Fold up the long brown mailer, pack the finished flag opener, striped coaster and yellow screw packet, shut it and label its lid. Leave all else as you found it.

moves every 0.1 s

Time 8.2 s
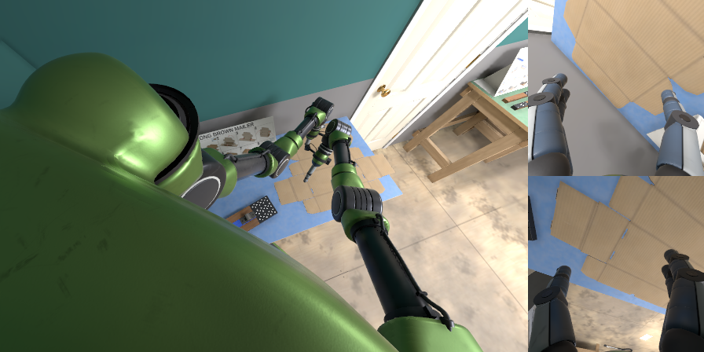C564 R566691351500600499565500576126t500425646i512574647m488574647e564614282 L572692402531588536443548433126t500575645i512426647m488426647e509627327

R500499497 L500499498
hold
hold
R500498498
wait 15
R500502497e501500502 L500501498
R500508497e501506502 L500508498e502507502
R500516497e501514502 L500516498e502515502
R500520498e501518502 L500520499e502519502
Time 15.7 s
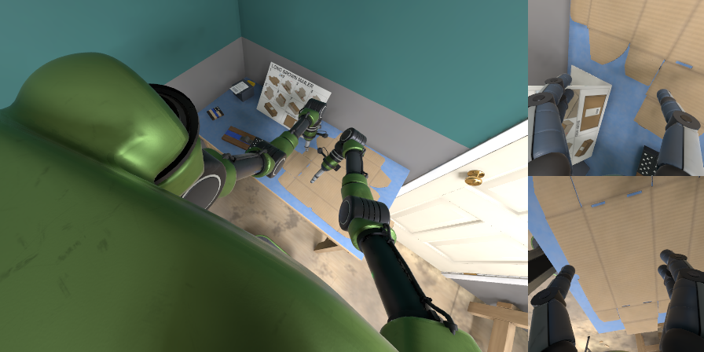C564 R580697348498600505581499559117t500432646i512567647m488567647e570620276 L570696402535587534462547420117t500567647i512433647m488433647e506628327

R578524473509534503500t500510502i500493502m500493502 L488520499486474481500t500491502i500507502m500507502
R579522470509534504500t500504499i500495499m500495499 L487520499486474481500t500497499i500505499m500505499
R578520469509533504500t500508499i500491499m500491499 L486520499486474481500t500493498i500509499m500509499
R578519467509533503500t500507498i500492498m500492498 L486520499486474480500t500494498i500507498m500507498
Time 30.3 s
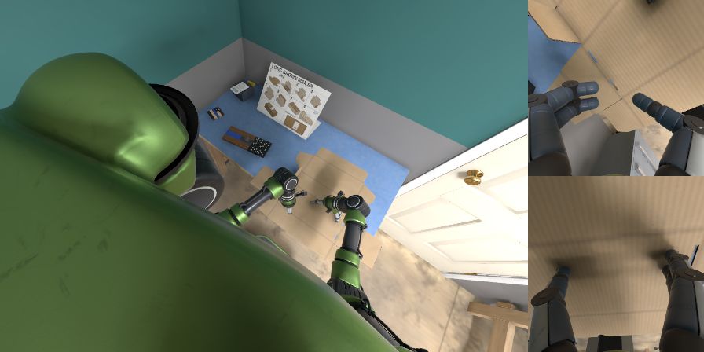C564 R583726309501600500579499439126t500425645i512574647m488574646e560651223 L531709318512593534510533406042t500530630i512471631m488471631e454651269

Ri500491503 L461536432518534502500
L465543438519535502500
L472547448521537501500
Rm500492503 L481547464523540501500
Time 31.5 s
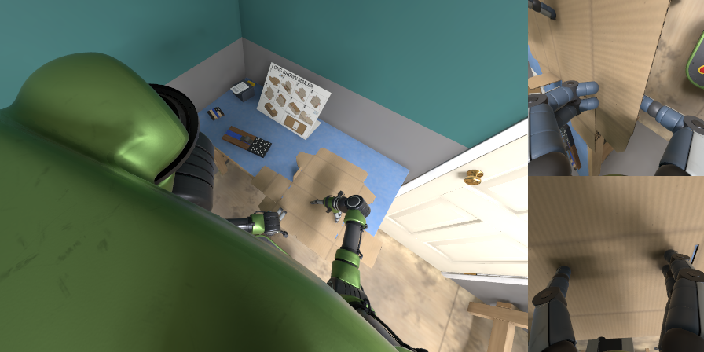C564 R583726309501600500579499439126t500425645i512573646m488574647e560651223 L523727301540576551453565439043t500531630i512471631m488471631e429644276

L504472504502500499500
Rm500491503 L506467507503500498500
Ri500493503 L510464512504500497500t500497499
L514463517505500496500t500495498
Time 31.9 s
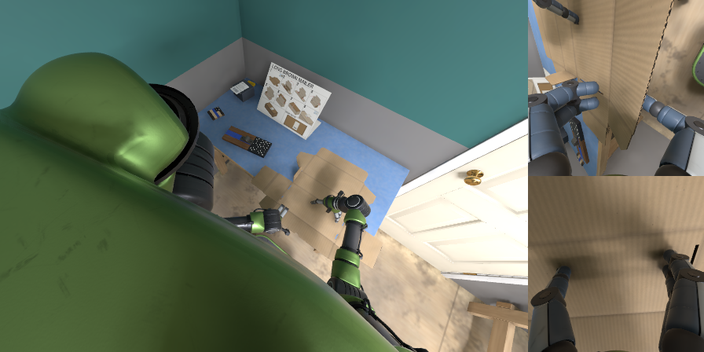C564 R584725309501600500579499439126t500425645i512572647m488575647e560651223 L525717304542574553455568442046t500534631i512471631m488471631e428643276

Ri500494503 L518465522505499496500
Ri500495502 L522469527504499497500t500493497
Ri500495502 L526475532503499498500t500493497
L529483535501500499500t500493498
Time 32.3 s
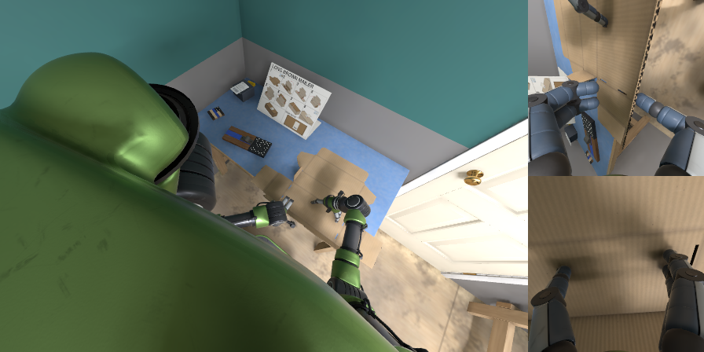C564 R584725309501600500579499438126t500425645i512572647m488574647e560651223 L531707312543570556457571444044t500532629i512471631m488471631e431644272

Ri500496502m500490503 L530492537499500501500t500493498
Rt500504503 L531501538496500503500t500493498
Rm500491502 L530509538494500505500
Ri500497501 L528516535492500506500
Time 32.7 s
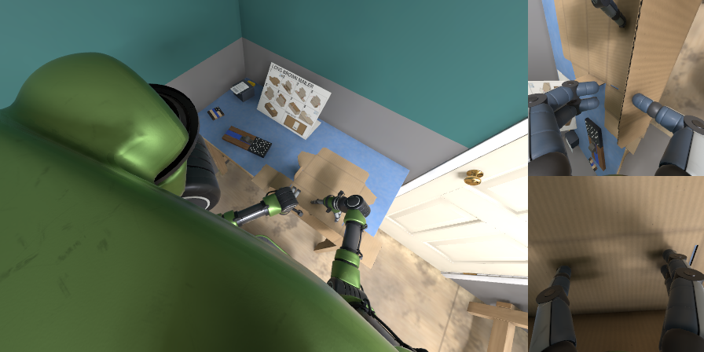C564 R584725309501600500579499438126t500425646i512572648m488572647e560651223 L540708323541574553455567442041t500529628i512471631m488471631e444648270

Rm500493502 L524519531492499506500
Ri500498500m500494502 L519518524493499505500t500496500
Rt500504501i500499500m500495502 L510512513t500498501
L499499498500500500500
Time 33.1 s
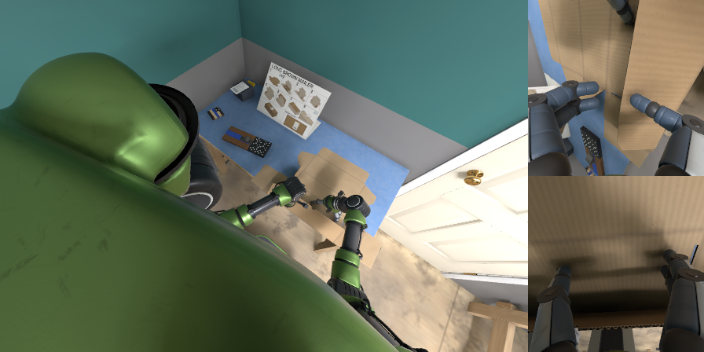C564 R583725309501600500579499438126t500425646i512572647m488572647e560651223 L545712329537580548452561437038t500526628i512471631m488471631e456651273

Rt500504501i500499501m500495502 L489489485503500498500t500500501
Ri500500501m500496502 L481485474t500501501
Rt500504501 L476487468503500498500t500502502
L475493467t500503502
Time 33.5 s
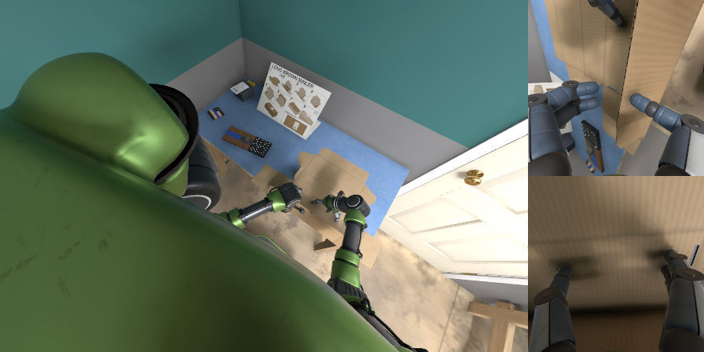C564 R584726309501600500579499438126t500426646i512573647m488573647e560651223 L539708321539577551453564439039t500527629i512471631m488471631e449650271

Rm500496502 L478498471t500503501
Rt500503501i500499500 L486500481t500503501
Ri500500499 Lt500503500
Rm500496501
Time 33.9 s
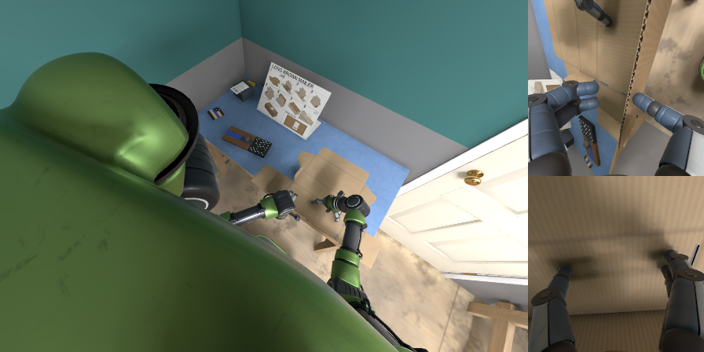C564 R584726309501600500579499438126t500426645i512573647m488573647e560651223 L534708315539576551453564439042t500530630i512471631m488471631e440647269

Rt500502501
Rm500497501
hold
Rt500502502
L501501500t500499500
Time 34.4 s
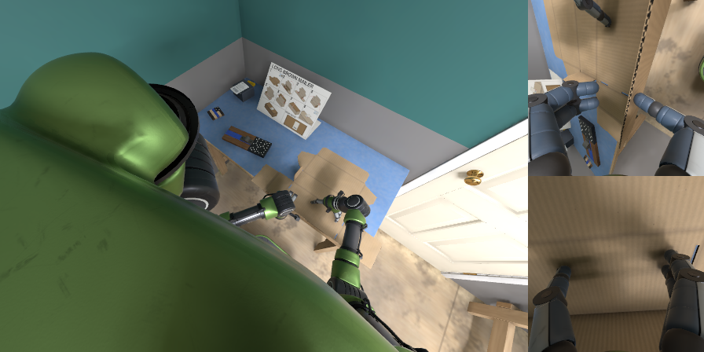C564 R584726309501600500579499438126t500425646i512573646m488573647e560651223 L534708315539577551453564439043t500531630i512471631m488471631e440647269

Ri500501500
Rt500502501m500498501 L502501500
Lt500499499
hold
Rt500502500 Lt500499499
Rt500501500m500498501
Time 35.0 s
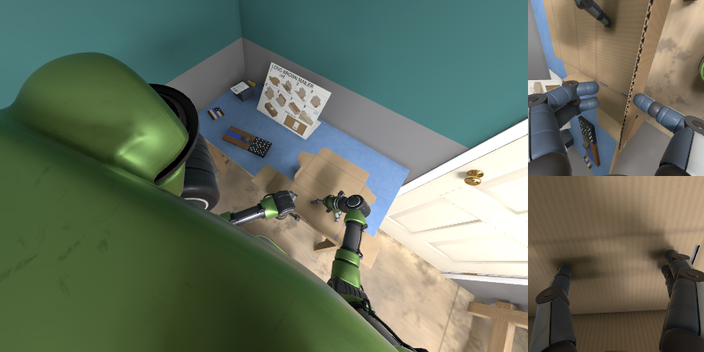C564 R584726309501600500579500438126t500426646i512574646m488573647e560651223 L534708315539577551453564439043t500530629i512471631m488471631e440647270

L500501499
Rm500499501 L495504494t500498500
Rt500501500 L487509488500501500500
L472513496500507500500
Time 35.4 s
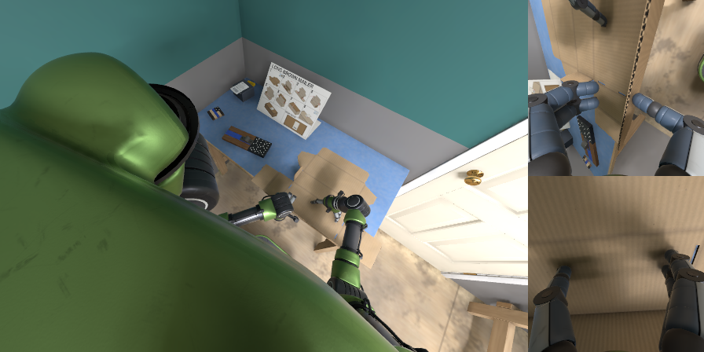C564 R583726309501600500579499438126t500425645i512574646m488573647e560651223 L532710313540577551453564440041t500529629i512471631m488471631e438647269

L458514511500515500500t500500501
L450513525500520500500
L449511531500522500500t500501500
L455510533500523501500
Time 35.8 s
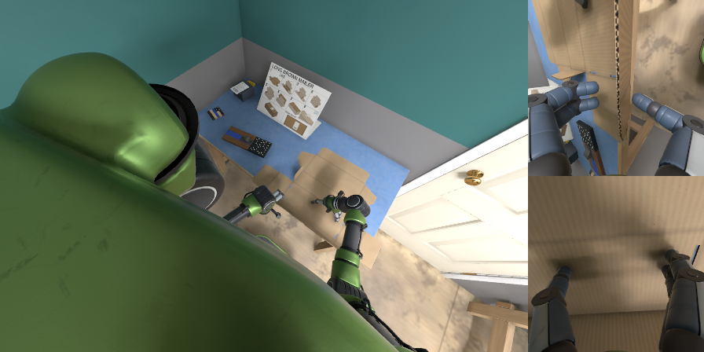C564 R584726309501600500579499438126t500426645i512574646m488574647e560651223 L518714321550577541442564450041t500529630i512471631m488471631e435642255

Rt500500501 L476509534500528502500
L500507535499535504500
L521505532499540505500
Ri500501500m500500501 L533503526498543506500
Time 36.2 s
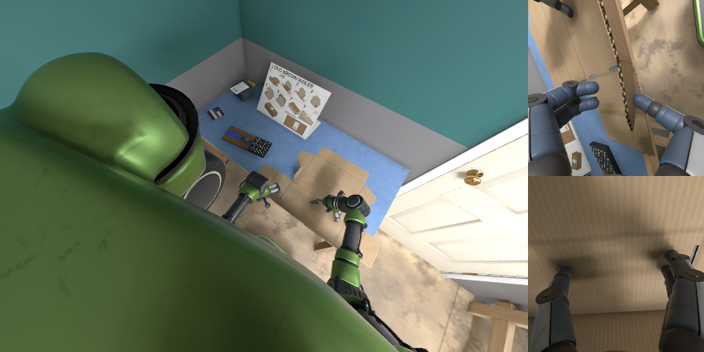C564 R583726309501600500579499438126t500425646i512574646m488573647e560651223 L517716331559579519425562475042t500530629i512471631m488471631e450646251

Rt500501500m500501500 L539502516499544507500
L543500506500544507500
L544498493501543507500
Ri500500501 L542497481501542506500
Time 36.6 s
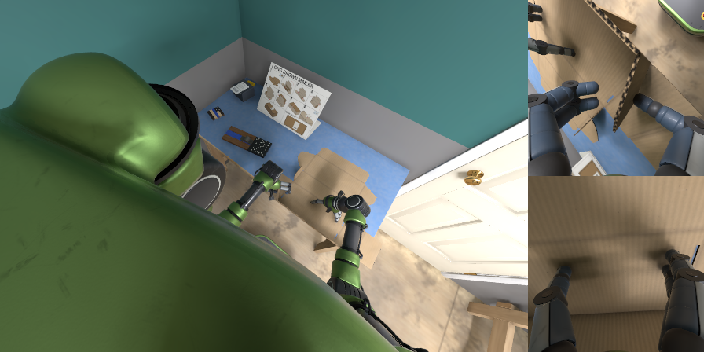C564 R584726309501600500579500438126t500426646i512575646m488574647e560651222 L530716331555583492418556514042t500530629i512471631m488471631e458651266

R500510495 L536497470501540506500
Rm500500499 L529498462502537506500
Rt500499500i500499500 L519500457502534504500
L510502456501530502500t500499501
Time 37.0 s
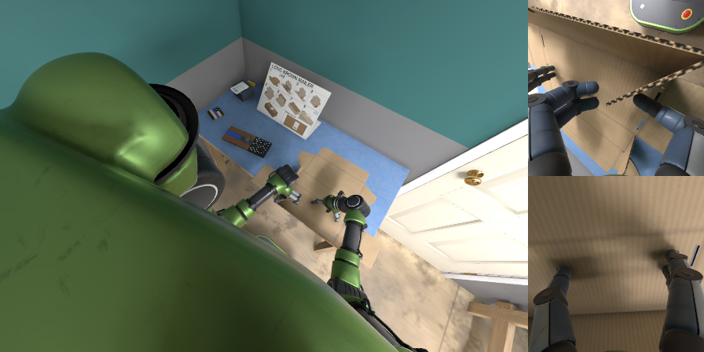C564 R583726309501600500579500438126t500425646i512575647m488574646e560651222 L538716319542587473427550547043t500530629i512471631m488471631e460652273

L502504460500525501500
L497504467500520500500
Ri500499500 L496504476500514500500t500499500
L497502487499507499500
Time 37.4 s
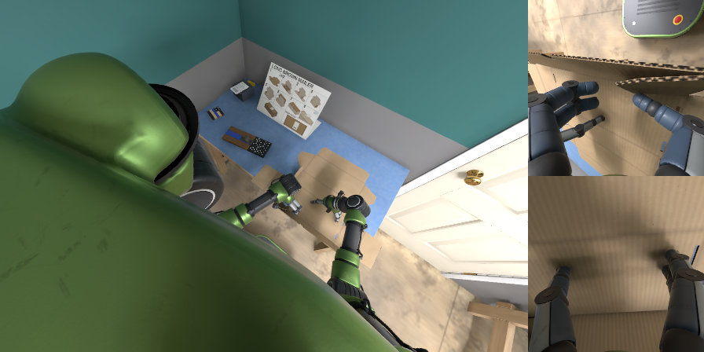C564 R583726309501600500579500438126t500425646i512574647m488574646e560651223 L537717309535587465439549562042t500530630i512471631m488471631e457651272

L499494508499495500500t500499499
Ri500499500 L500484529499485500500
L493475543500481500500
L481470546500483500500
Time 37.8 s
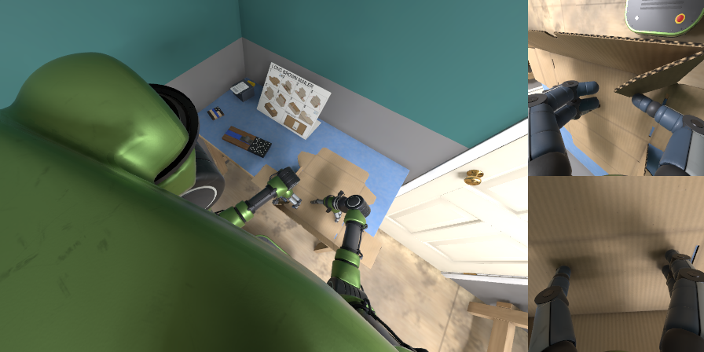C564 R583726309501600500579500438126t500425646i512574646m488573646e560651223 L536712317540586469431550553041t500529629i512471631m488471631e458651272

Rm500501501 L469461535499489498500
Rt500501500 L460456524498493497500t500505501i500497501m500496501
L448465524493490495500t500508505i500493505m500493505
Rt500500499 L438482531490485493500t500504501i500497501m500497501
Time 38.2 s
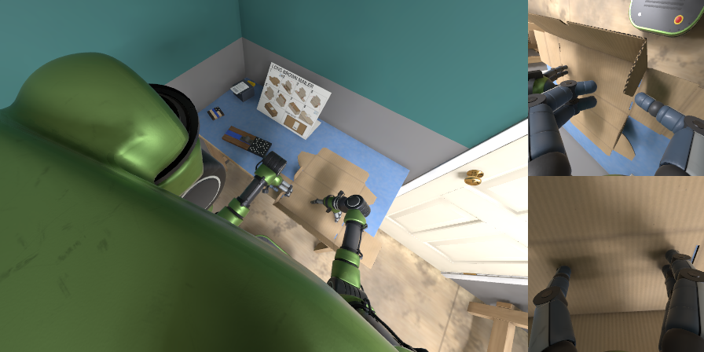C564 R584726309501600500579499438126t500425645i512575646m488574647e560651223 L523700327546584471428555542051t500534632i512467633m488466634e459651268

Ri500498501 L431503541488482492500t500509510i500491510m500491510
L429518545490483492500t500505506i500495506m500495506
L429530545492485493500t500512512i500493510m500493510
L429538542495487493500t500503504i500497504m500497504
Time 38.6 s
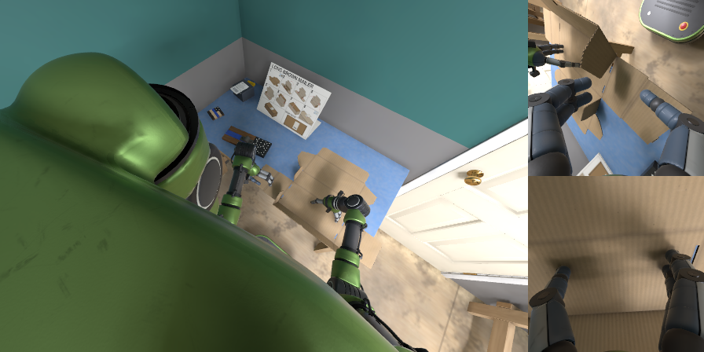C564 R583726309501600500579499438126t500425645i512575646m488574647e560651223 L502705341559575471428566522069t500544643i512459643m488458643e466651267

Rt500500501m500500499 L430546537496489492500t500509505i500490505m500490505
L432552532498490491500t500502502i500496503m500496503
L435560525499490489500t500510502i500490502m500490502
Rt500501501i500498501 L440566518499491487500t500515501i500485501m500485501
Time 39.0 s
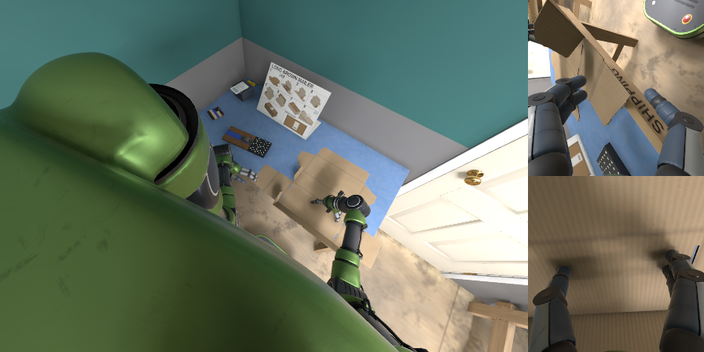C564 R583726309501600500579500438126t500424645i512574646m488574646e560651223 L480721352571566476434575512086t500552646i512449647m488449647e469652279

L452568510500492485500
L465567504501494484500
Ri500497502 L481560500502495484500
Rm500500501 L496549498503496484500
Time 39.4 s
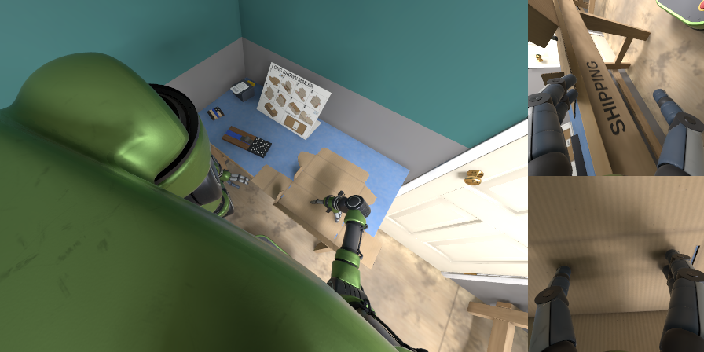C564 R584726309500600500579500438126t500425646i512575646m488574646e560651222 L470742354584551480450586508108t500563646i512438647m488438647e462651295

L504534498502496488500
L506519498
Ri500496501 L504508498
hold
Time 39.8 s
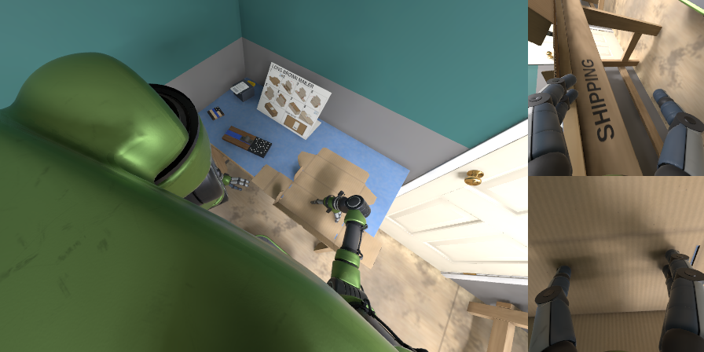C564 R584726309501600500579500438126t500425646i512575647m488574647e560651222 L472748353589544484457590507108t500563646i512438647m488438647e456648305

hold
hold
Rt500500499 L508499504500502499500
L515497507500504499500
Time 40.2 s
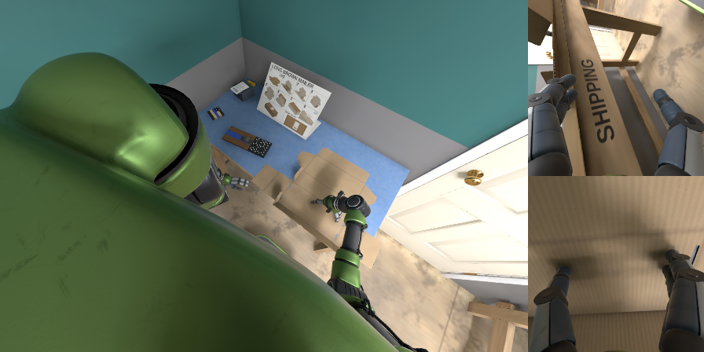C564 R584726309501600500579500438126t500425645i512574646m488574647e560651223 L472748354588543483457590508108t500563646i512438647m488438647e457648305

Rm500499500 L521497507500504499500
L523494502500504498500t500497500i500504500m500503500
Rt500501501i500496502 L521478498500504497500t500496500
Ri500495502 L518460496499505495500t500492500i500508500m500507500
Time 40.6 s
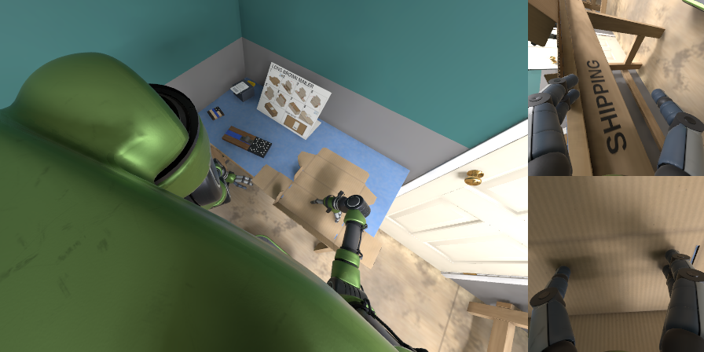C564 R584726309501600500579499438126t500425645i512575646m488574646e560651222 L479745355588542478460591510102t500560646i512441647m488440647e459648305

Rm500499501 L517443494499506495500t500489500i500511500m500510500
L519435491499506496500t500489500i500512500m500510500
L524433488499506497500t500489499i500512498m500510500
L530435487499507498500t500490495i500508497m500511495
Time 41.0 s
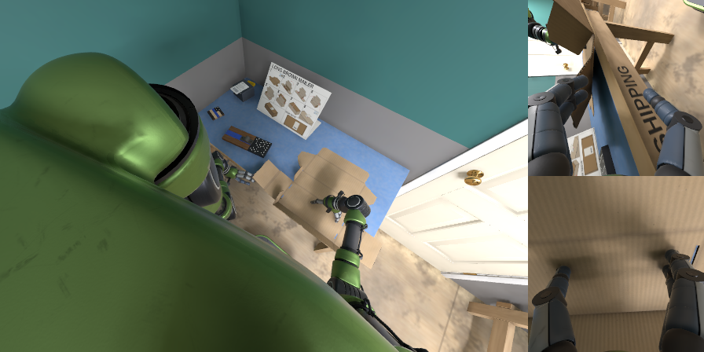C564 R584726309501600500579499438126t500425645i512574647m488574647e560651222 L485725352588539473463592511075t500546645i512456646m488453647e465651292

L538443492500509499500t500495498i500505496m500506498
Rt500501501 L544452498500512500500t500497497i500502498m500503497
L548460501501514502500t500497499i500503499m500501500
L550465500501515503500t500493499i500505500m500504500
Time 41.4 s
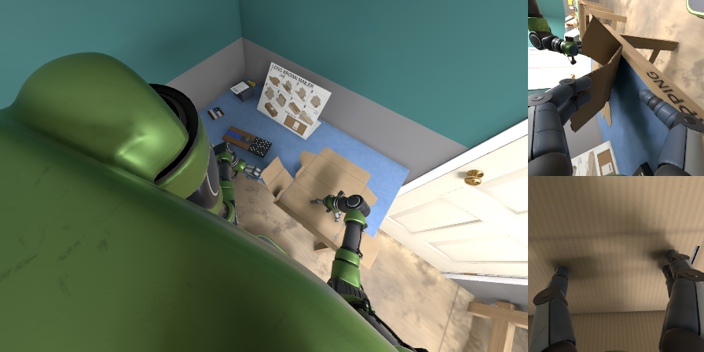C564 R584726309501600500579499438126t500423645i512574647m488575647e560651223 L498710351583540462464592517064t500541642i512461643m488459644e468652286

Rm500498501 L551468496502515504500t500493499i500506499m500505499
Rt500503502 L551471492502514504500i500503499m500504499
Rt500504502 L551474487503513505500t500505499i500496499m500498498
Ri500495502 L550477483504512506500i500493499
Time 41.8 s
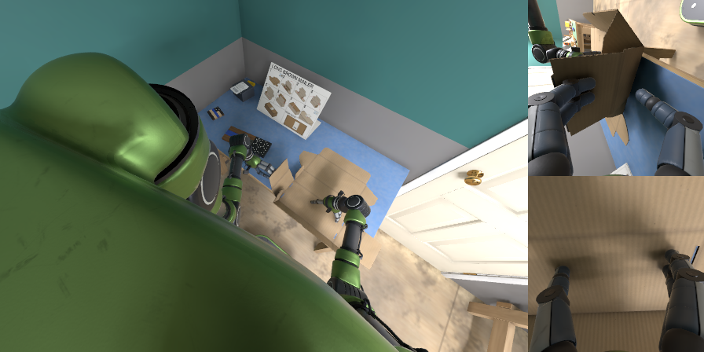C564 R584726309501600500579500438126t500423645i512574647m488575647e560651222 L514701348574545451462589525058t500538641i512464642m488462643e469652286

L548482478506510508500i500493500
Rt500505502 L545486474507508509500i500494500
Rt500505502m500497501 L542491472511505512500
Rt500505501 L539496472514503513500
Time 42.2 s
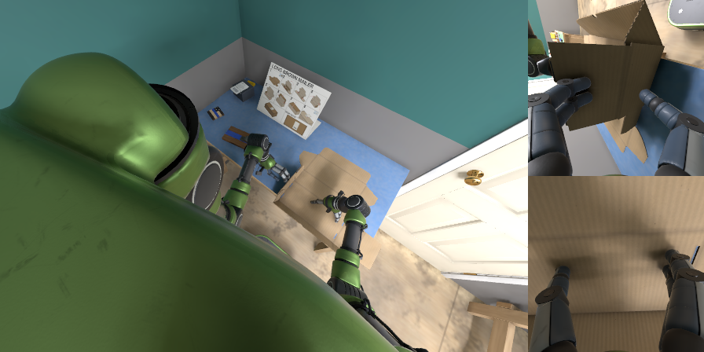C564 R583726309501600500579500438126t500424645i512574646m488575646e560651222 L528697341564558449455582537066t500541641i512458641m488460642e470652283

L534506474519501516500
L526512480519499516500
Rt500506502i500494502 L506508494509499507500
L486500511496500496500i500501501
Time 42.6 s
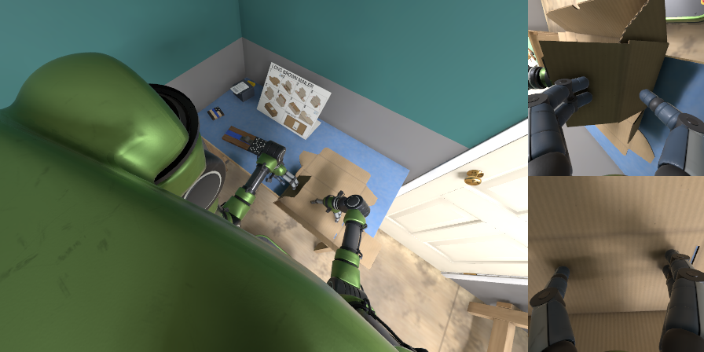C564 R583726309501600500579499438126t500424644i512574646m488575646e560651223 L534700336555573460445568549067t500542641i512456641m488460642e467652277

L468495525487500489500
Rt500507503m500496501 L458494533486501487500i500503501
L453496537489500490500
L450497538492500493500i500502500
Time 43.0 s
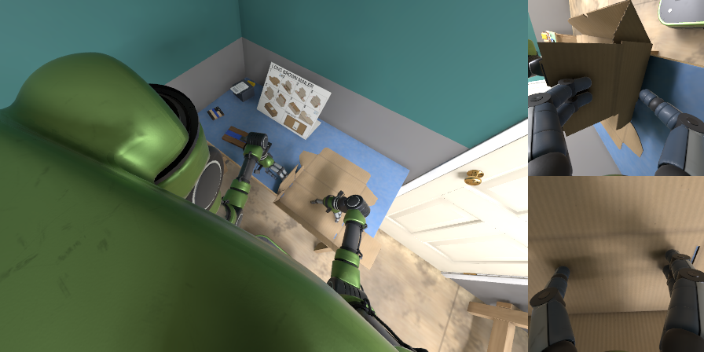C564 R583726309501600500579499438126t500424644i512575646m488575646e560651222 L521698346563559450454581538065t500542641i512459642m488460642e470652283

Rt500507504m500496502 L448498540495500496500
Rt500508504 L447498541
L446496542501500501500
L449494540503500503500
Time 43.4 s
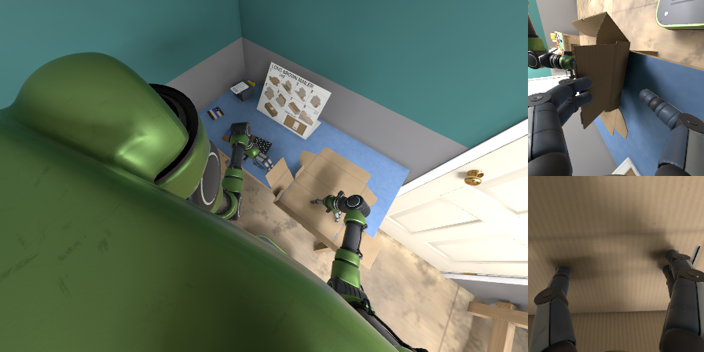C564 R583726309501600500579500438126t500424645i512575646m488575646e560651222 L505698359565556448457583535065t500542641i512460642m488460642e470651294

Rt500508503m500495502 L463494529
hold
Rt500508503i500493503 L493498505
hold
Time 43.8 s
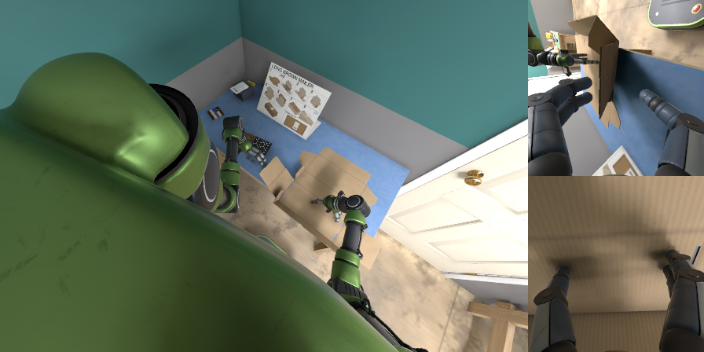C564 R584726309501600500579500438126t500424645i512575646m488575646e560651222 L497697365564558449455581537065t500542641i512460642m488460642e469650300

Rt500508503 L500499499
Rm500494503
hold
Ri500492503
L501499498
Rm500493502
hold
Rt500509503
hold
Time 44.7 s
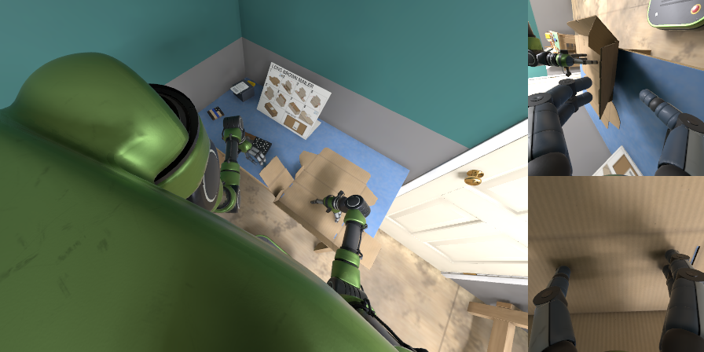C564 R584726309501600500579500438126t500424645i512574647m488575646e560651222 L497696365563559450455581537065t500542641i512460642m488460642e469650300

L501499499
Rm500493503
R500504495i500492503 L504497498503499503500t500505505i500495505m500495505
R500495495 L510494495509497507500
R500481487500506500500t500507503i500495502m500495502 L520486491517495515500t500507503i500493503m500493503
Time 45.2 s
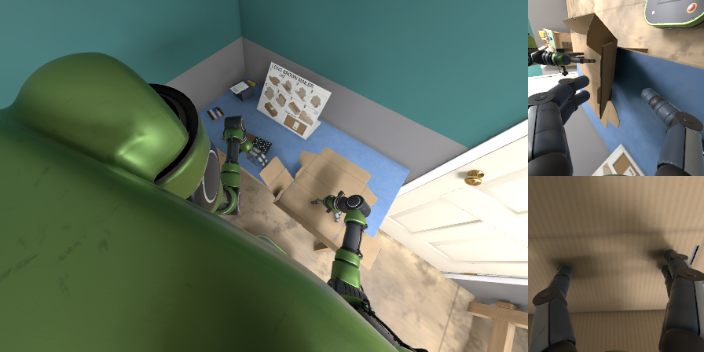C564 R583725308500600500579499439126t500428647i512571648m488572648e560651221 L499696364562564453451577540075t500546645i512455646m488455646e469650298

R501465475502519499500t500512504i500491503m500491503 L531477488526492522500t500505501i500495501m500495501
R501454460503530498500t500518504i500487503m500487503 L542470482532490527500t500506500i500494500m500494500
R501451447504534498500t500524504i500482504m500481504 L551469476535490529500t500506500i500493500m500493500
R501455437505533497500t500494496i500503497m500502497 L558476469533491527500t500506500i500494500m500494500
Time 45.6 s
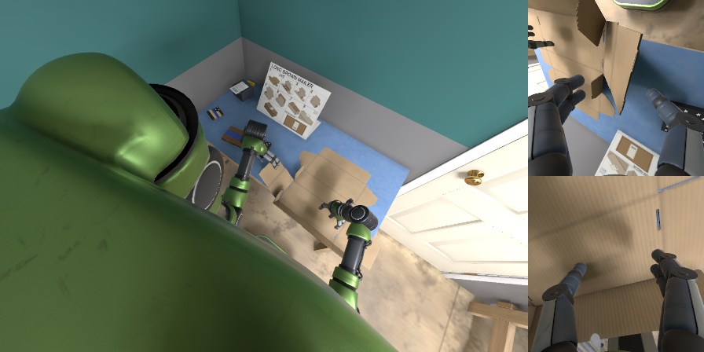C564 R583712296503600502558500418090t500449651i512556652m488556652e552652207 L511688360541590485428543555089t500553645i512448647m488448647e469652283

R501462430506531497500t500487494i500503495m500503495 L563491463529494523500t500507500i500492500m500493500
R501470426507531496500t500493494i500503495m500502495 L565509458523496518500t500506500m500494500
R500479422508533497500t500499498i500506498m500505498 L563525454517499513500t500508500i500492500m500492500
R500490423511535496500t500508501i500497501m500496501 L560536453513500509500
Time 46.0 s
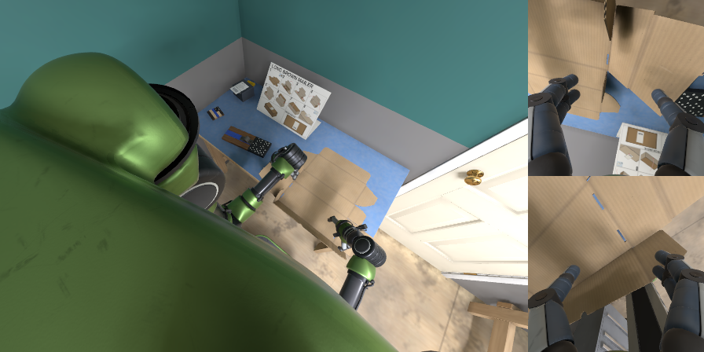C564 R583703274507599508527506404107t500439646i512563647m488562647e536648185 L531691348522597511419512558106t500562645i512439647m488439647e467652278

R499502429513537496500t500504500i500496500m500495500 L556543452509501506500t500507500i500493500m500493500
R499511443514535496500t500510499i500490499m500489499 L553548453507502504500
R500515462513530497500t500509499i500491499m500490499 L550552454505503503500
R501514478510522498500t500511499i500490499m500489499 L547557458504505502500
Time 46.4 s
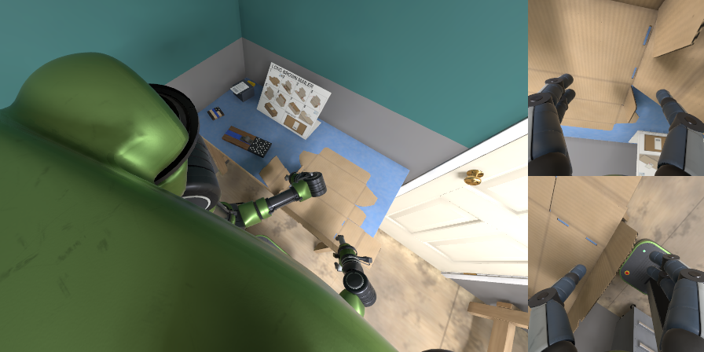C564 R584705258515597519491521403085t500450645i512552647m488550646e516636170 L548706334517597519420502560117t500567645i512433647m488434647e472652281

R501510490t500512493i500488497m500488494 L544563464503506501500
Ri500488493m500489492 L536560473502506500500
Rt500506494i500493496 L522548483
Rt500502500i500497500m500499500 L510532492
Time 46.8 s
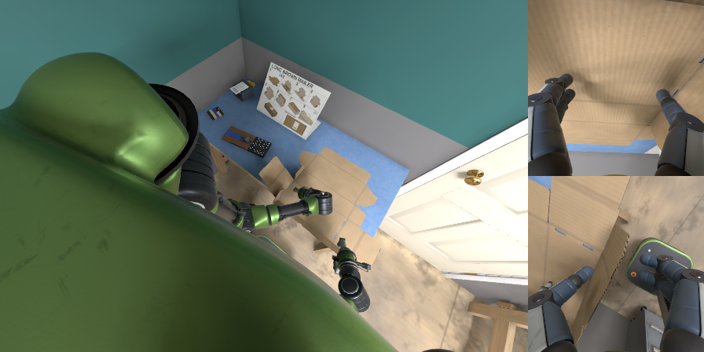C564 R583707256517596521484524404061t500461639i512540641m488537639e513634168 L558723325517596522424499565117t500568645i512433647m488434647e479652282

Rt500506499i500496500m500497500 L502520497
Rt500501500i500499500m500499500 L499514499i500501500
Rt500503499i500498499m500497499
Rt500504499i500497499m500496499
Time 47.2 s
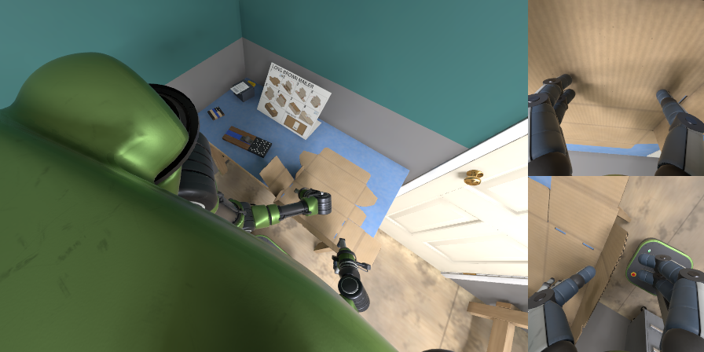C564 R584707256518596521484524404055t500464639i512537642m488536639e514634168 L560725325520596520424502565118t500568645i512433646m488434647e482651283

Rt500505499i500496499m500496499
Rt500503499 Li500501501
Ri500499499m500499499
Rt500494500i500503498m500505500 Lt500498501i500501502
Rt500493500i500504498
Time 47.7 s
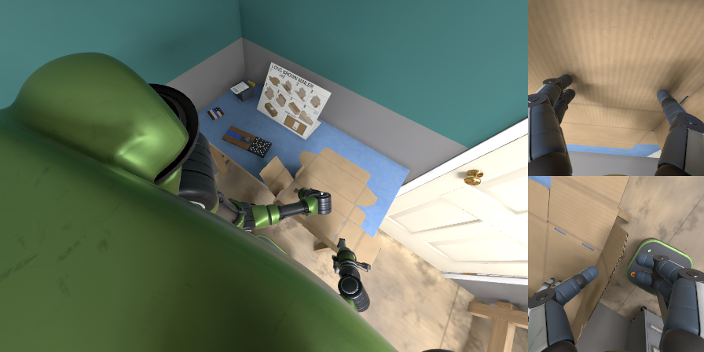C564 R584707256518596521484524404050t500467637i512535640m488533638e514634168 L560725325520596520424503565118t500568645i512433646m488434647e481651283

R502500501i500503498
R503501502
R503501503 L498511499t500498501
hold
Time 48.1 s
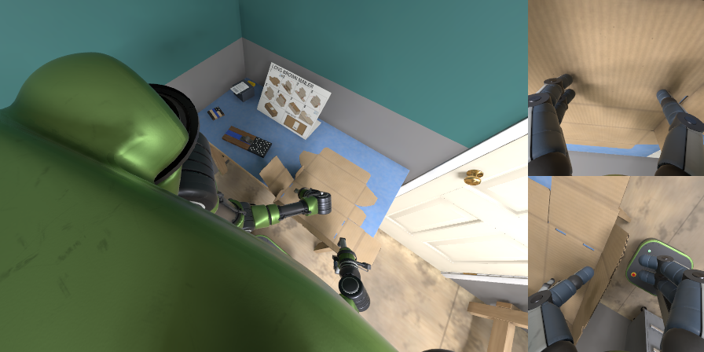C564 R584707256518596521484524404059t500461637i512537638m488537639e514634169 L560725325520596519424503565118t500568645i512433646m488434647e481651283

hold
Lt500497501
hold
Li500502502
R504505502
R508514505500500499500
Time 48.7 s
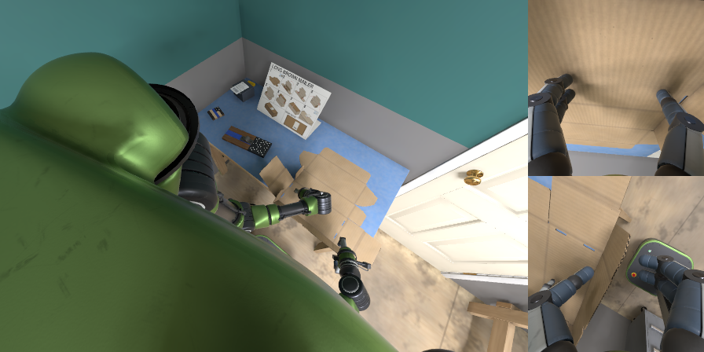C564 R585708257518596521484524404059t500461637i512537638m488537639e515634169 L560725325520596519424503565118t500568646i512434647m488434647e481651283

R513525510501500499500 Li500502501
R517534516 Lt500497501
R522531522500496499500t500505493i500495493m500496493
R526520526498488497500 Lt500496501
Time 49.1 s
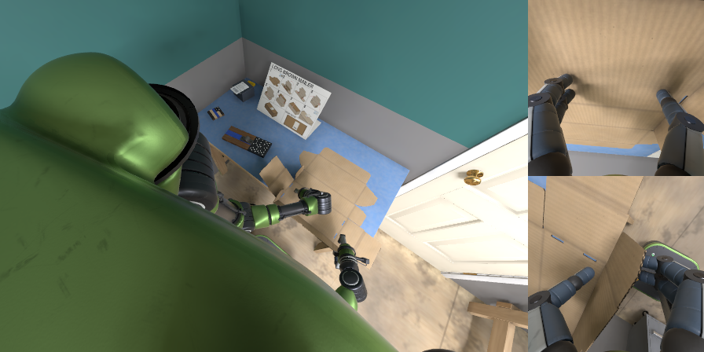C564 R590718262519596522486525404053t500464634i512534635m488535635e519639174 L560725325520596520424503565118t500568646i512433647m488434647e481651283

R525506530495478495500t500505494i500496494m500496494
R518496534494469493500t500504497i500500499m500495497
R508491536493463492500t500501500i500499500m500499500
R498490536492460491500t500505499i500495499m500497500
